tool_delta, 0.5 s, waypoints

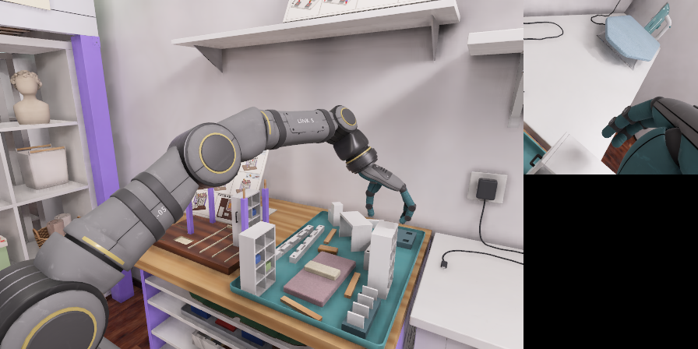R 260 258 626, 6 99 9, 85 0 -52, 51, tips 12 8 105, 20 71 106, 5 71 105. Base. Camera 438, 0 26 97, 100 2 0

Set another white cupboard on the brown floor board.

R496500537500500500499t500500500i500500500m500500500 B500500500
